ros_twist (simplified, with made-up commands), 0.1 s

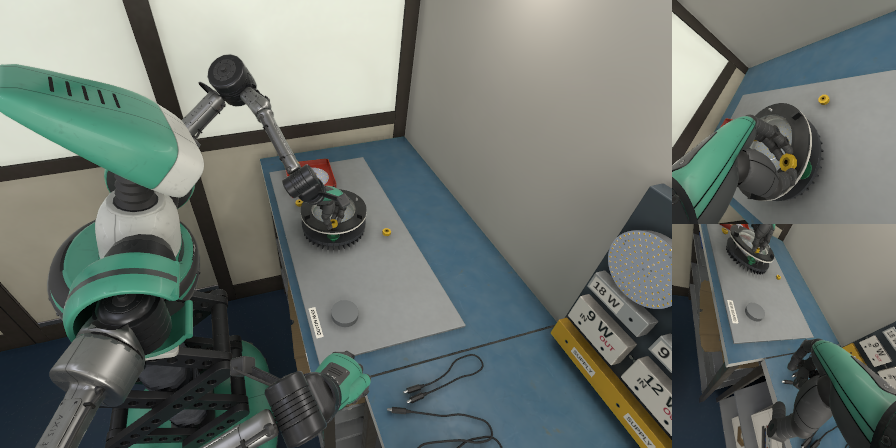R 362 -381 955, 1 0 -100, 71 70 1, 30, tips 16 16 107, 16 78 107, 6 43 74, -10 40 66, -21 39 60. L 491 99 906, 0 1 -100, -74 -67 -1, 18, tips 15 -31 124, 23 -64 125, 6 -64 125, -10 -43 56, -22 -42 51. Base. Camera 296 -664 1605, 19 72 -67, 96 -27 -1

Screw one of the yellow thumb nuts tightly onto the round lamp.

right_twist: {linear: {x: 0.000, y: 0.000, z: 0.000}, angular: {x: 0.00, y: 0.00, z: 0.00}}
right_gripper: {position: 0.030}
right_thumb: {thumb_x: 0.000, thumb_y: 0.000, thumb_z: 0.000}
right_index: {index_x: 0.000, index_y: 0.000, index_z: 0.000}
right_middle: {middle_x: 0.000, middle_y: 0.000, middle_z: 0.000}
right_ring: {ring_x: 0.000, ring_y: 0.000, ring_z: 0.000}
right_little: {little_x: 0.000, little_y: 0.000, little_z: 0.000}
left_twist: {linear: {x: -0.006, y: 0.006, z: -0.001}, angular: {x: 0.00, y: 0.04, z: -2.21}}
left_gripper: {position: 0.003}
left_thumb: {thumb_x: 0.000, thumb_y: 0.000, thumb_z: 0.000}
left_index: {index_x: 0.000, index_y: 0.000, index_z: 0.000}
left_middle: {middle_x: 0.000, middle_y: 0.000, middle_z: 0.000}
left_ring: {ring_x: 0.000, ring_y: 0.000, ring_z: 0.000}
left_little: {little_x: 0.000, little_y: 0.000, little_z: 0.000}
cmd_vel: {linear: {x: 0.000, y: 0.000}, angular: {z: 0.00}}
